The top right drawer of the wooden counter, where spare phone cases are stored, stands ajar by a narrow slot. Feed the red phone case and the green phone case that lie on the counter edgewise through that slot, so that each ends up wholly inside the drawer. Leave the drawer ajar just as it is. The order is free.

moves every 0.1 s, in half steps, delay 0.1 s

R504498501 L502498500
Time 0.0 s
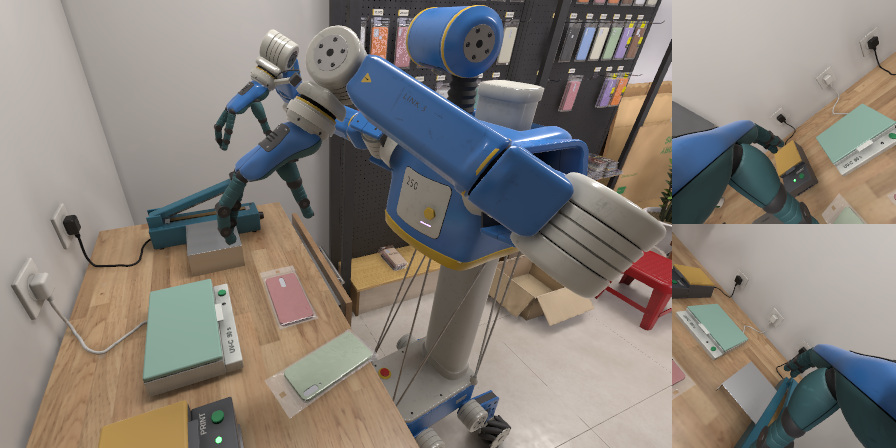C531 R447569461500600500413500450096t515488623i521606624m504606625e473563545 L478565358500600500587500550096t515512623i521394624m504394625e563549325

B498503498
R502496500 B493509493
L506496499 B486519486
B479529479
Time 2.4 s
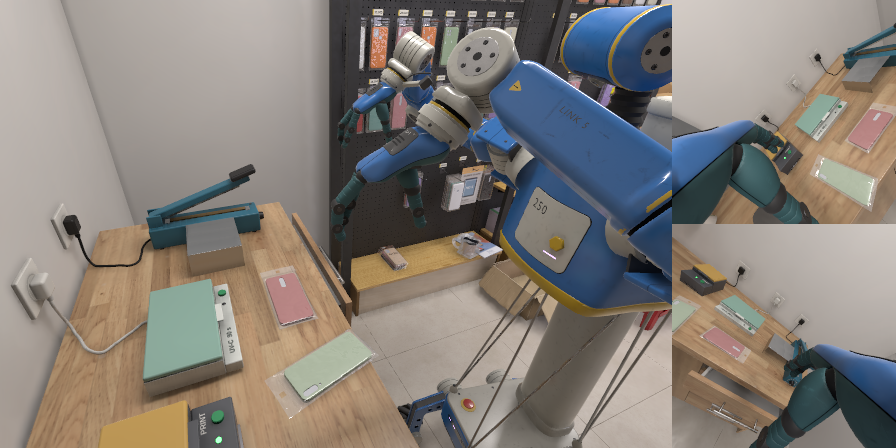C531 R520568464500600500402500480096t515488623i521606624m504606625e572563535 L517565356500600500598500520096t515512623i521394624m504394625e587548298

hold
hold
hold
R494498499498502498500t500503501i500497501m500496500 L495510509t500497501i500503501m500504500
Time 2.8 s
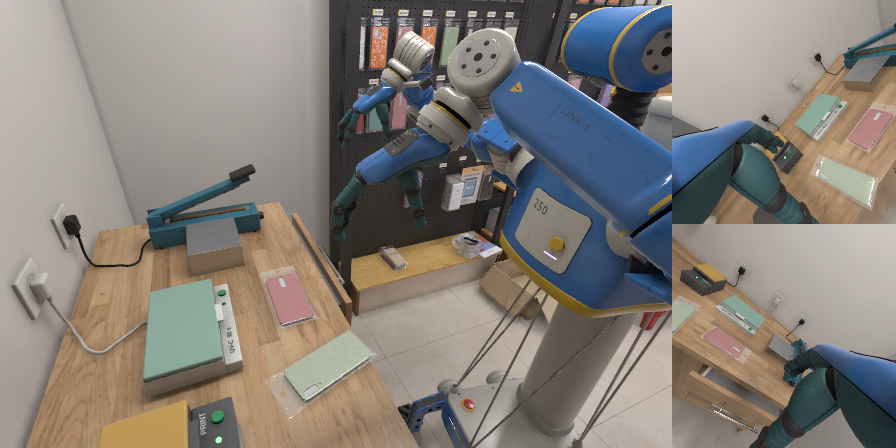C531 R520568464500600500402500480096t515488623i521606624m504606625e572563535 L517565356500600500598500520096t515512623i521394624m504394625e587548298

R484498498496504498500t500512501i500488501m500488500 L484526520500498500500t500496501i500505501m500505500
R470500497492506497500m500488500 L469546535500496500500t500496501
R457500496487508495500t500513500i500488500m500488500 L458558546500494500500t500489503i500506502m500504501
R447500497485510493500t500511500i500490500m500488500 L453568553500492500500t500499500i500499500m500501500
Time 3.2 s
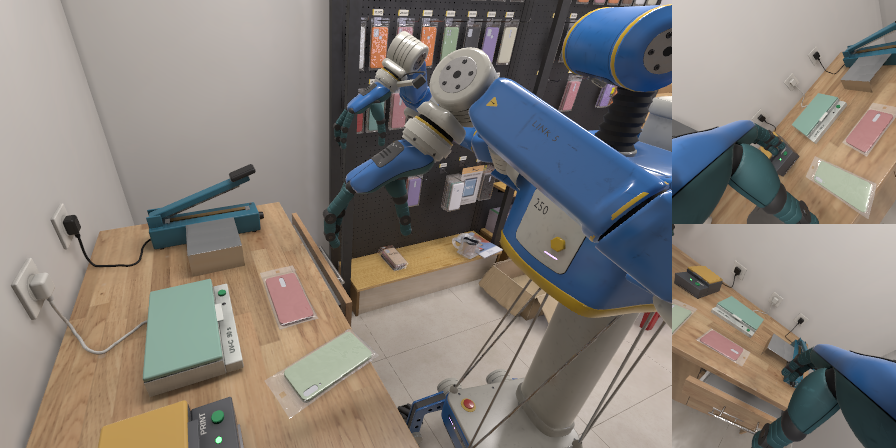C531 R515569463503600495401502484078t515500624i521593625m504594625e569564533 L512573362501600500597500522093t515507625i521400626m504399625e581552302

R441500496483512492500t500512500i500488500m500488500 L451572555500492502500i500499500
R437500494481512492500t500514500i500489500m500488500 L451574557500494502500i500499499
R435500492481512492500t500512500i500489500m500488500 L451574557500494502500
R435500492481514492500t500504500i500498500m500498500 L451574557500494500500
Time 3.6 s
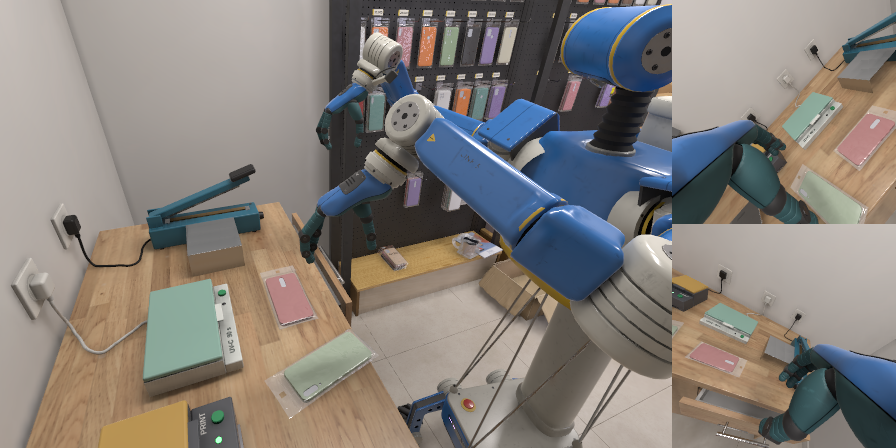C531 R504569462507598483401506491052t515513624i521581626m504581625e564567530 L502587372500600500596500526092t515507624i521402626m504399625e573557309

R435500494481514492500t501515498i500490499m500495499 L451574557500494500500e457532557
R435500494481514492500t500500499i500497500m500499500 L451574555500494502500e462530558
R437500494483512492500t501514498i500488498m500492499 L451572555500494502500
R437500492483514494500t500496501i500501500m500498500 L451574555500492502500
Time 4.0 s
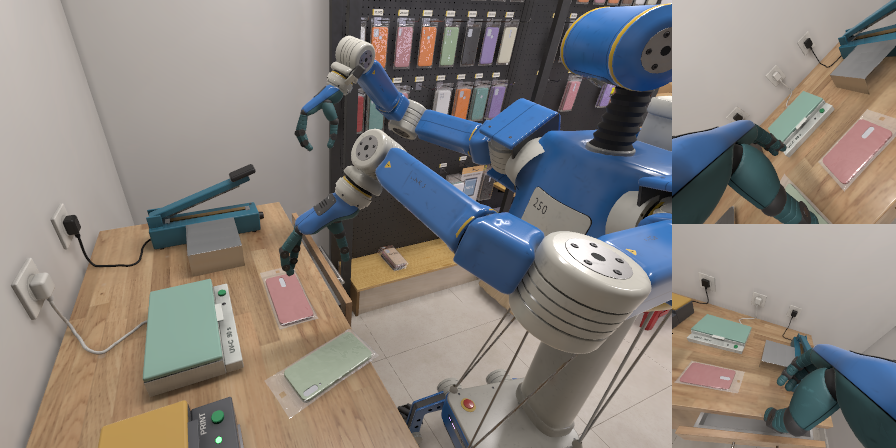C531 R488570460512594468401513500036t516523623i521572625m504575625e556570523 L491604385501600499595500531091t515507624i521403627m504399625e562565324

R437500492481514494500 L451572555502492502500
R439500492481512494500t499493501 L453572555500494502500
R443500494483512492500 L455572553500494502500
R449498495485510493500i500501500 L461574548500494502500
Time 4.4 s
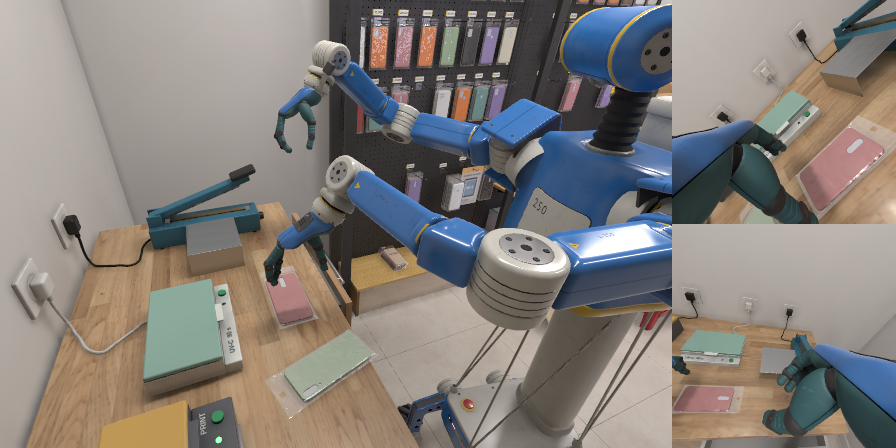C531 R475570459514588455402519506039t515520624i521574625m504574625e550571517 L480619397501600499593500536091t515507624i521403627m504399625e556573340

R459498494487510495500 L469572535
R471498495492506497500 L484558520e496524537
R483498496496504498500 L495540507e498520520
R496496496498502500500 L502520500e501510506
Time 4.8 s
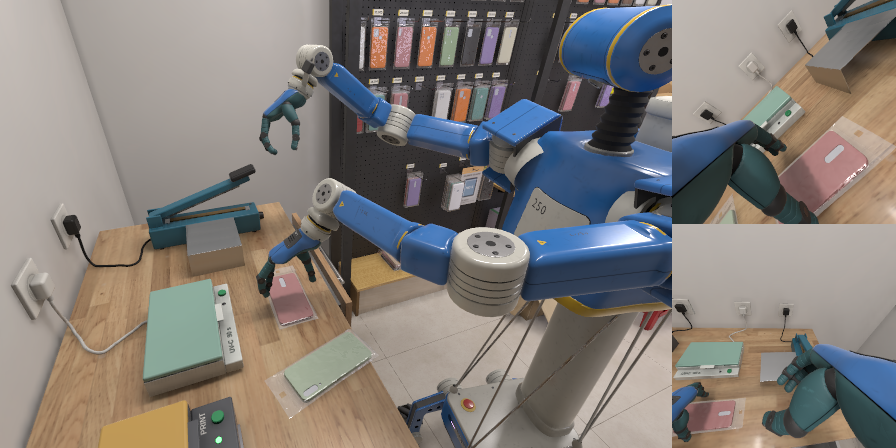C531 R468571458515585449403523509040t515519624i521574625m504574625e547571512 L475632402500600499593500538091t515507624i521403627m504399625e555578348

hold
R504496498 L504496498
hold
hold
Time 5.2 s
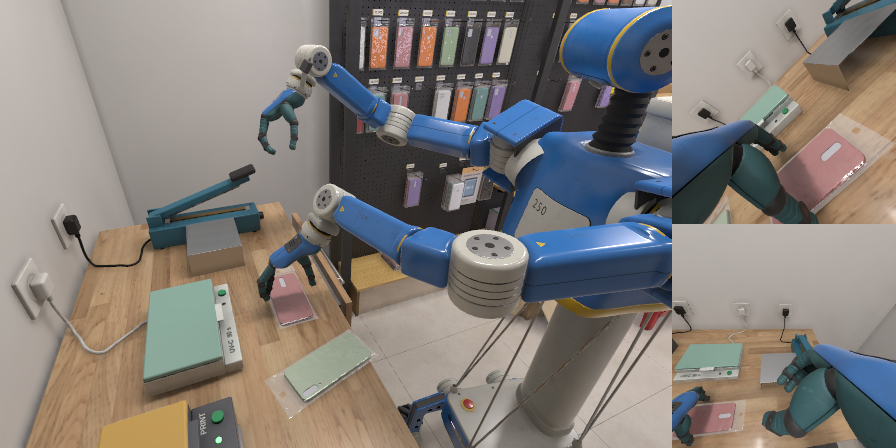C531 R468570458515584448403523510040t515519624i521574625m504574625e547571512 L476633402500600500593500537091t515507624i521403627m504399625e555579348

hold
hold
R506494495 L506494495
hold
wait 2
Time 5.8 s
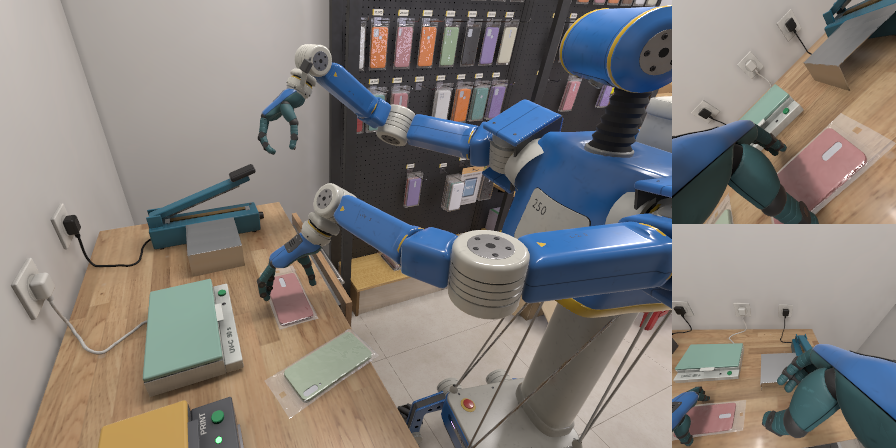C531 R468570458515584448403523510040t515519624i521574625m504574625e547571512 L476633402500600500593500538091t515507624i521403627m504399625e555579347

hold
L502510500500498500500
L502522500
R504496498 L502530500
L502526498502500500500
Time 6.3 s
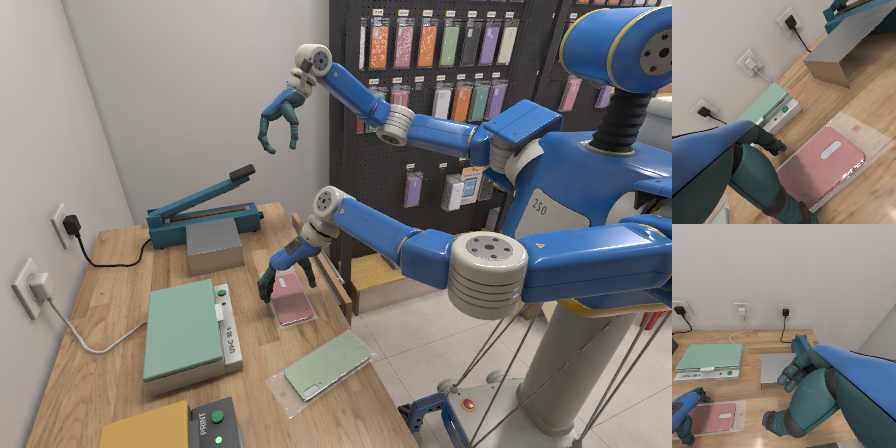C531 R468570458515584448403523510040t515519624i521574625m504574625e547571512 L476635402500600500592500538091t515507624i521403627m504399625e555580348

L502522498
L504516498
L504508500
hold
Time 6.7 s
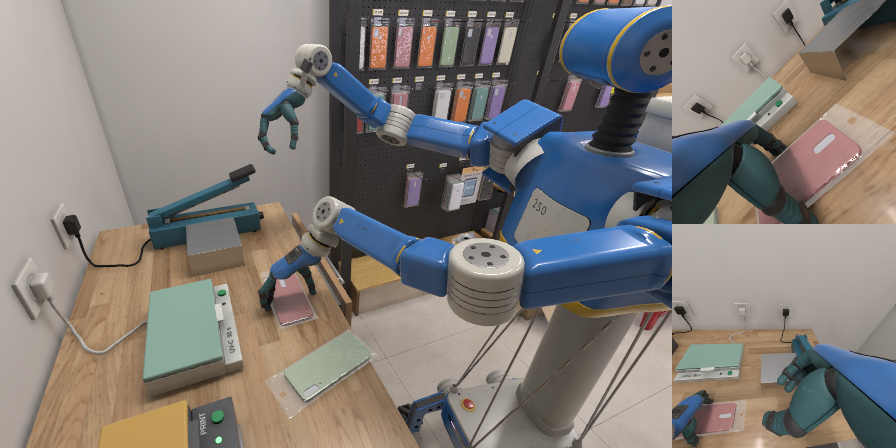C531 R468570458515584448403523510040t515519624i521574625m504574625e547571512 L476641402500600500592500538091t515507624i521403627m504399625e556583348

Li500495498
L502498498i500494498
Li500493497
Li501494497
Lt500493500i500498498m500506500
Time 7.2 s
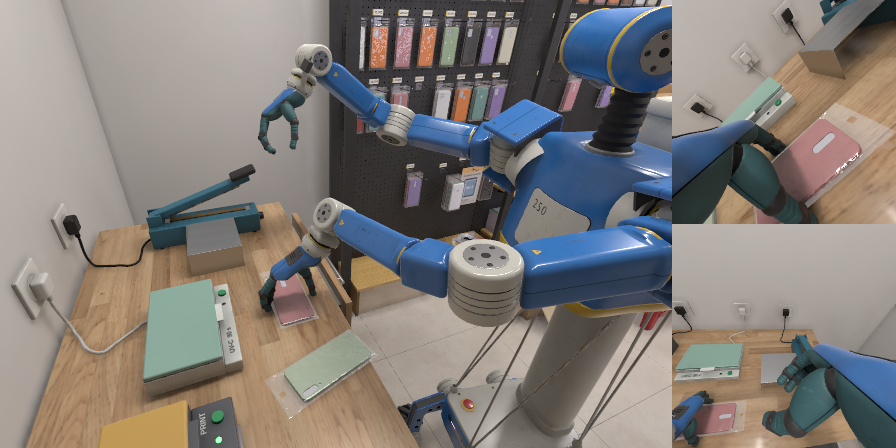C531 R468570458515584448403523510040t515519624i521574625m504574625e547571512 L476641402500600500592500538092t515507624i521402626m504399625e556583348

L502502498t500487500i500506499m500512500
R504498498 L502504498t500488500i500506499m500512500
L504504500t500490500i500505499m500512501
R504498500 Lt500497500i500495499m500501500
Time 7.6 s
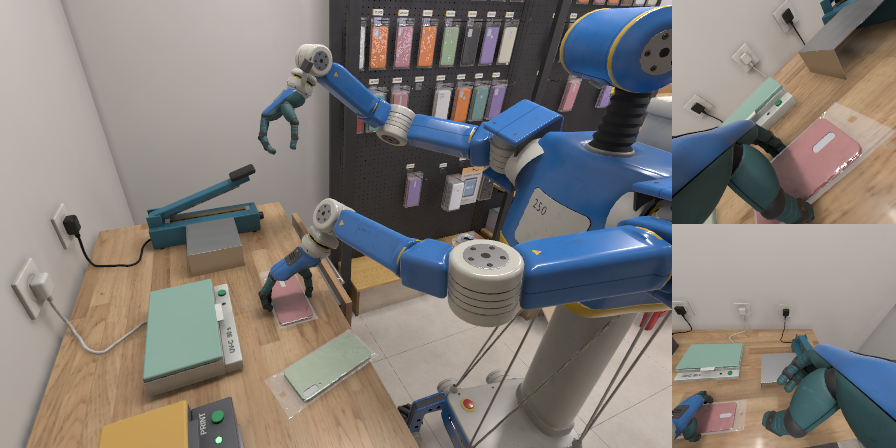C531 R468570458515584448403523510040t515519624i521574625m504574625e547571512 L475641402499600500592501538076t516497624i521406626m504406625e556583348

R502500500 Lt500491500i500500501m500503500
Lt500486500i500505501m500505500
R502502496 Lt500484500i500508502m500507500
R501502492 Lt500483500i500509501m500510500
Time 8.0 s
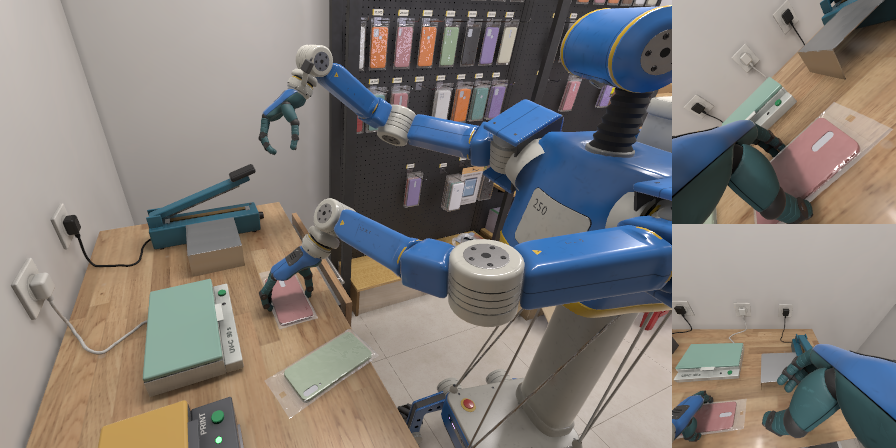C531 R468570458515584448403523510040t515519624i521574625m504574625e547571512 L476641402500600500592500538075t516495624i521405626m504405625e556583349

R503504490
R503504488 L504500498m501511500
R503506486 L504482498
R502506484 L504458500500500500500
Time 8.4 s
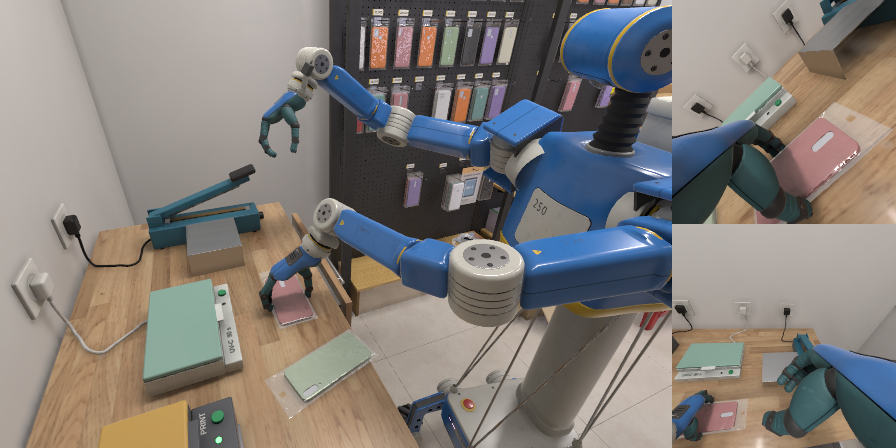C531 R468572456515584448403523510040t515519624i521574625m504574625e547572512 L476641402500600500592500538074t516495625i521406626m504406625e556583348

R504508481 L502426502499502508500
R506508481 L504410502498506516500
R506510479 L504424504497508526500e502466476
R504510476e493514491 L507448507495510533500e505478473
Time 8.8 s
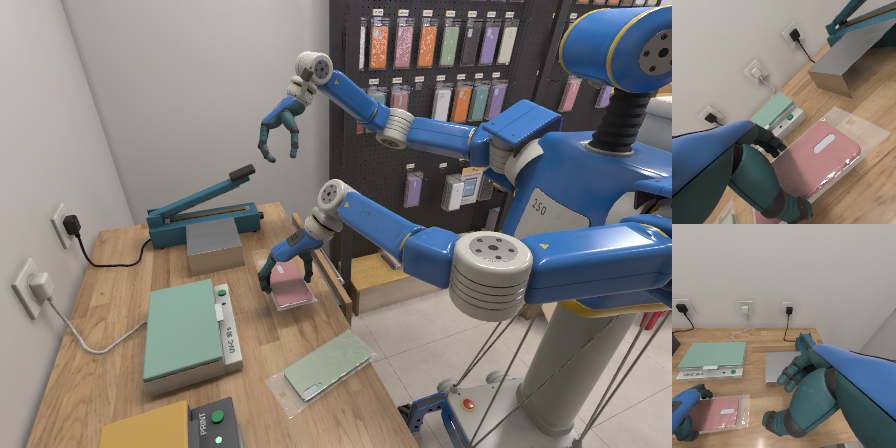C531 R469574452515584448403523510040t515519624i521574625m504574625e546573511 L476626403490599499593510535067t515491625i521409627m505410625e556576344

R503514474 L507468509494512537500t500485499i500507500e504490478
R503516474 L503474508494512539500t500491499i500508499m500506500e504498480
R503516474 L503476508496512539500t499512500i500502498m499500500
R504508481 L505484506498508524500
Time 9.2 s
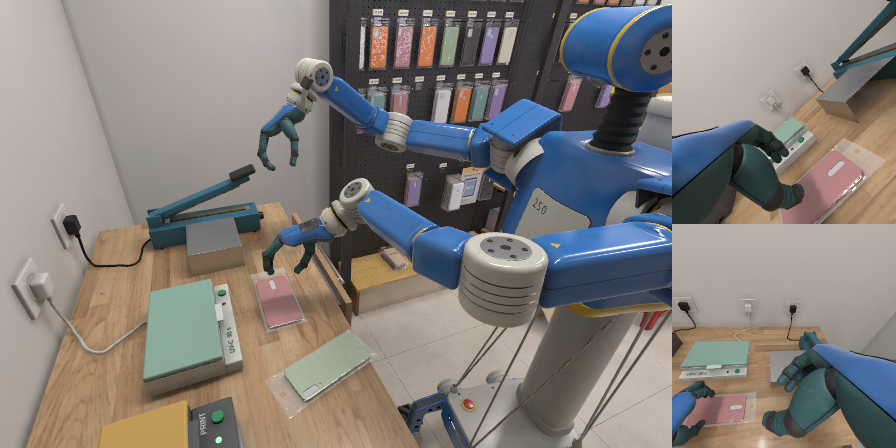C531 R469578447515584448403523510040t515519624i521574625m504574625e545576510 L475620404464593497590536527044t515477624i521418626m505418625e557575339

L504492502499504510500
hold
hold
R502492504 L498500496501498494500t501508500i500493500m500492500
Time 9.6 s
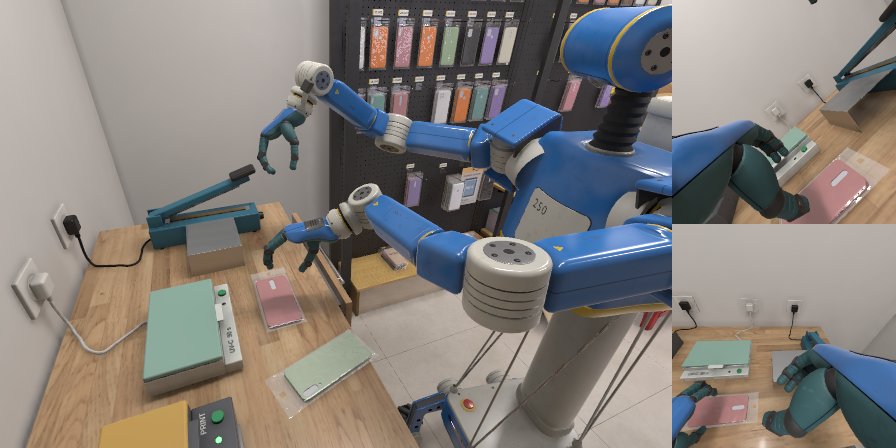C531 R469579446515584448403523510040t515519624i521574625m504574625e545576509 L475619405460591497588540525060t515491624i521416625m504416625e557575338

R501488510 L495504492503496486500t501517500i500483500m500483500
R502482518 L489510489504494478500
R500478524 L484514485503492472500i500491500
R499472530 L482518484505490465500
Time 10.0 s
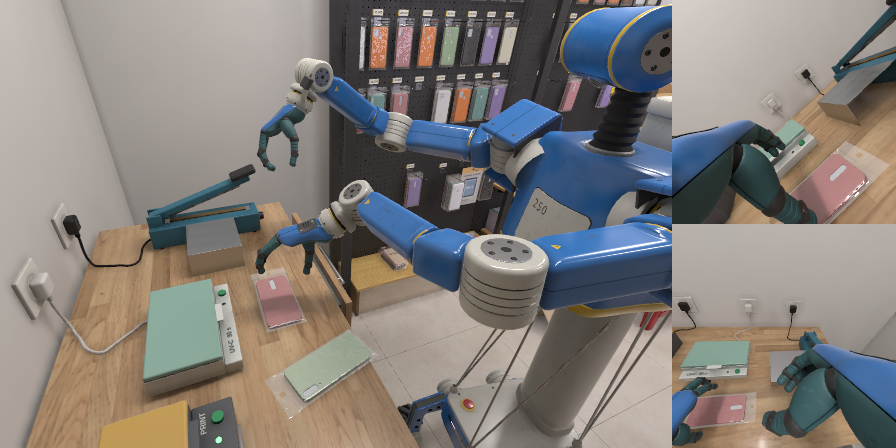C531 R469576450515584448403523510040t515519624i521574625m504574625e545575510 L473622403473596497592526529093t515507624i521399625m504400625e556575341

R499472532 L482520484504490463500
R501474528 L484528483505490465500
R500478524 L486536485503492472500
R502482516 L493542489502494484500
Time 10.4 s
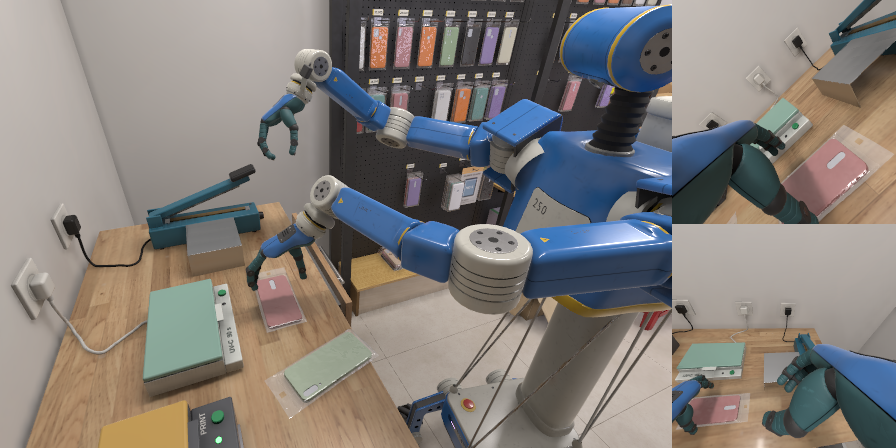C531 R468572456515584448403523510040t515519624i521574625m504574625e546572511 L470628400497600499593503536094t515508624i521399625m504399625e555577349

R501486510 L499538494501498494500
R502492504 L502520496
L502506498
hold
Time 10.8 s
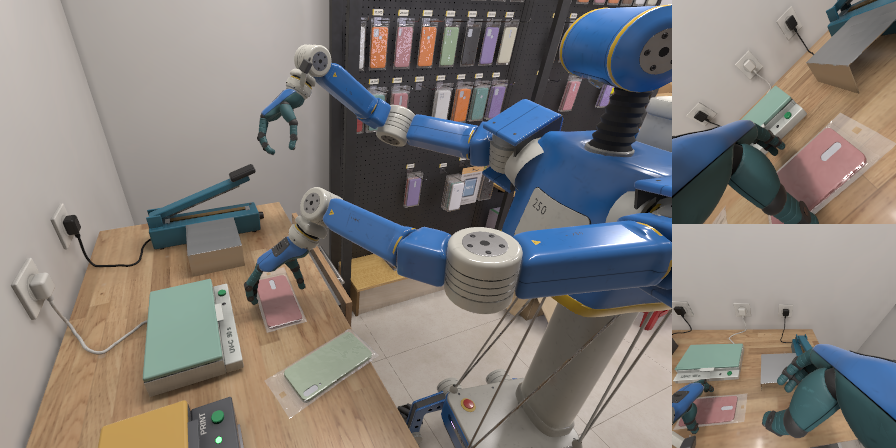C531 R468570458515584448403523510040t515519624i521574625m504574625e546571512 L470634400500600500593500537094t515508624i521399625m504399625e555580351

hold
L504496498
hold
hold
L504510498
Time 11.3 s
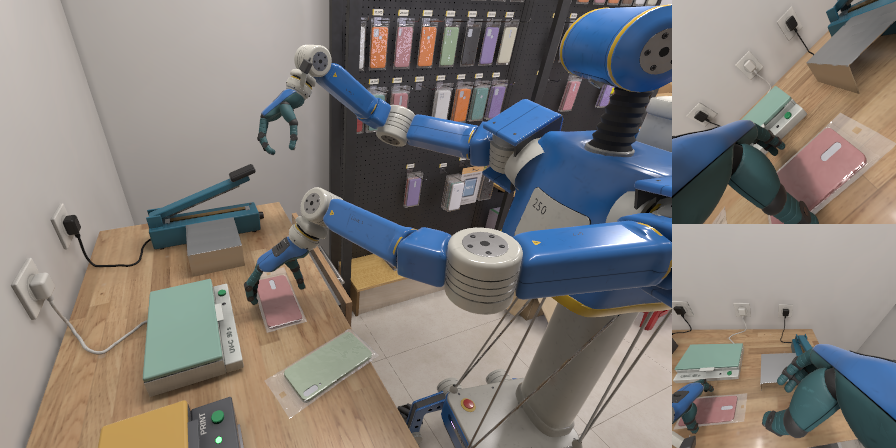C531 R468570458515584448403523510040t515519624i521574625m504574625e546571512 L470634400500600500593500537094t515508624i521399625m504399625e555580351

R504496498 L504522498e501508506
L504528498
L504524498
L504522498
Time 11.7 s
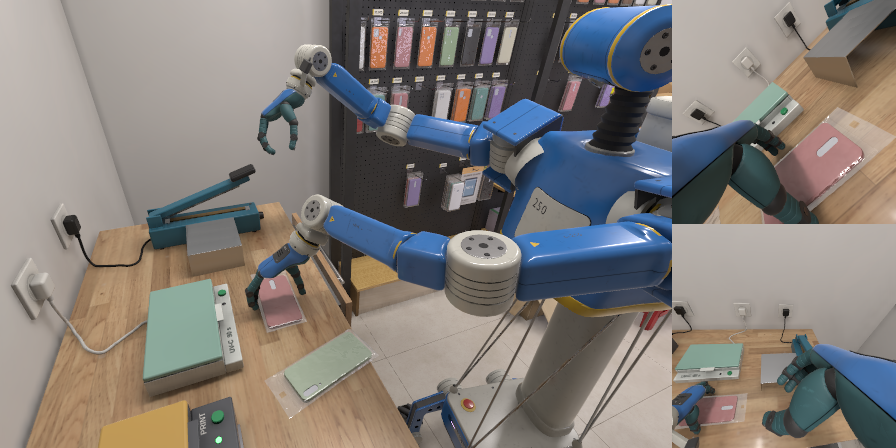C531 R468570458515584448403523510040t515519624i521574625m504574625e546571512 L470638400500600500593500537094t515508624i521399625m504399625e555581351

L504518498
hold
hold
Lm500500501
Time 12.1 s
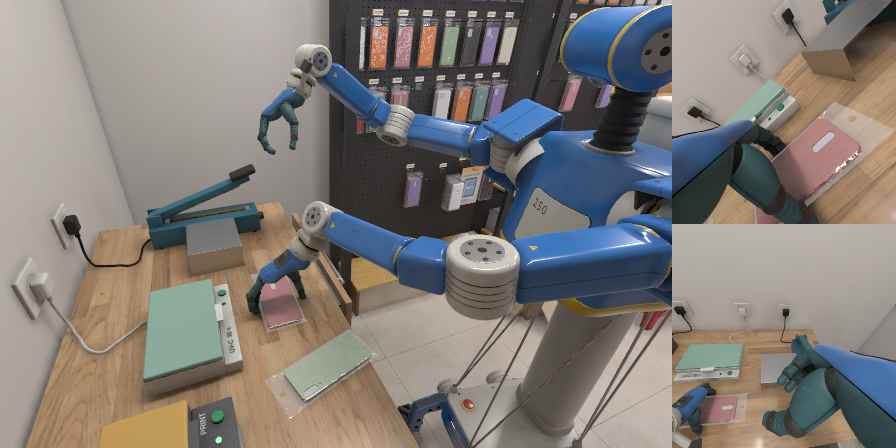C531 R468570458515584448403523510040t515519624i521574625m504574625e546571512 L470641399499600500593501537094t515508624i521399625m504399625e555583351

L502502498
hold
Lt500487500i500512500m500513500
R504498498 L502500498
Lt500488500i500510500
R504500498 Lt500499500i500498500m500500501
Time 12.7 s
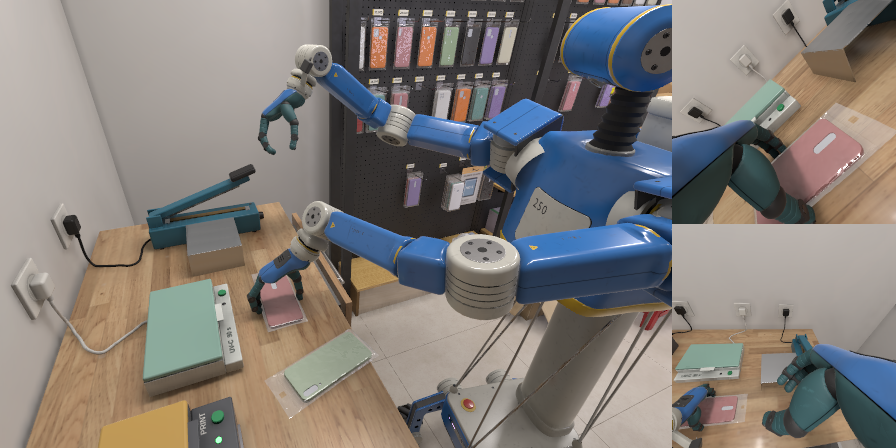C531 R468570458515584448403523510040t515519624i521574625m504574625e547571512 L470641399499600500593501537076t515499624i521409625m504408625e555583351

Lt500495501i500502501m500500501
Lt500488501i500507500m500502500
R502500496 L504500498t500483501i500510500m501504500
R501502494 Lm501505500
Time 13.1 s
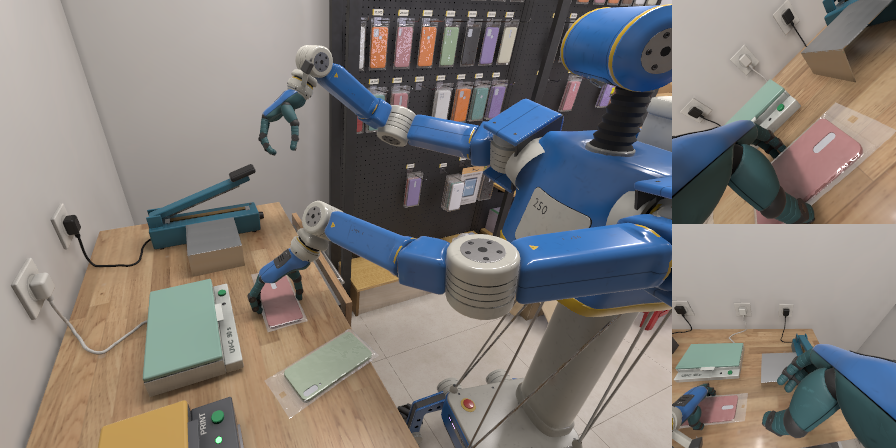C531 R468571457515584448403523510040t515519624i521574625m504574625e547571512 L470641399499600500593501537075t515498625i521409626m504408625e555583351

R501504492 Lt500483500i500510500m500507500
R503502490
R503504488 L502488498
R503506486 L504468498
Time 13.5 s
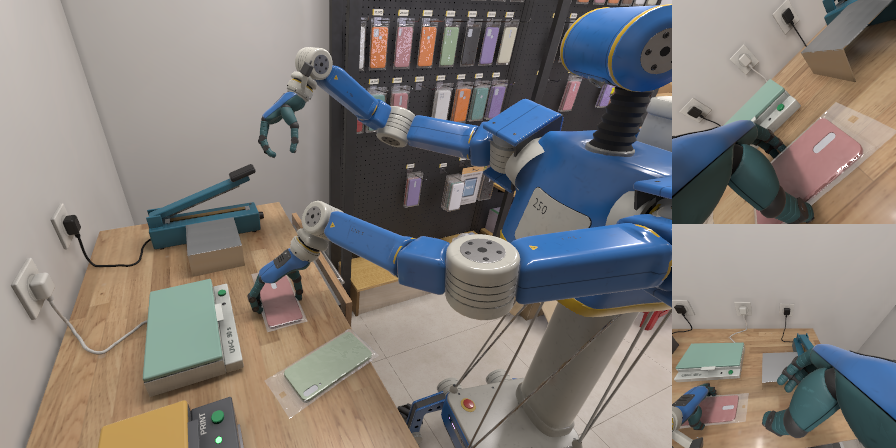C531 R468572456515584448403523510040t515519624i521574625m504574625e546572512 L470641399500600500593500537074t515498625i521409625m504408625e555583351

R502508484 L504440500500500504500
R504508481 L506414503499502510500
R506508479 L509414505498506520500e501460472
R506510477 L511436509497510530500e501472470
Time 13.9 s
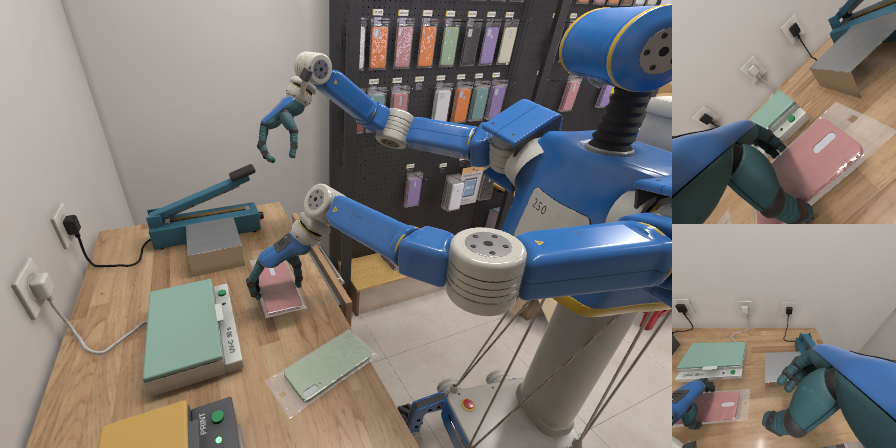C531 R468574453515584448403523510040t515519624i521574625m504574625e546573511 L470627400493600499593507535074t515498625i521409625m504408625e555576347

R506512475 L511460509496512537500e506488463
R503514474 L511474511494512539500e507498469
R503518474 L511478511494512539500
R503516472 L511474511496512539500t502484500m500506500
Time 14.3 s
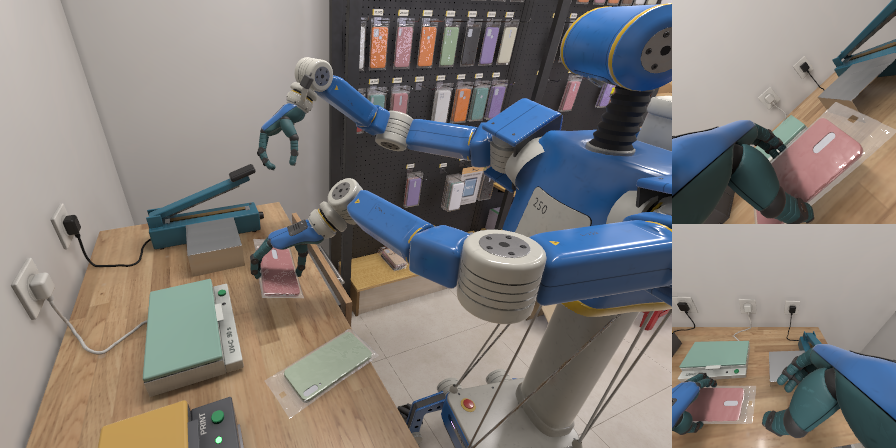C531 R468577448515584448403523510040t515519624i521574625m504574625e545575510 L471621402470595497591530528074t515498625i521409625m504408625e556575341

R505514473 L511476511496512539500
R505514473 L509476509496512539500
R505514473 L511478511494512539500e503508490
R503516474 L509478509494512541500e501508494
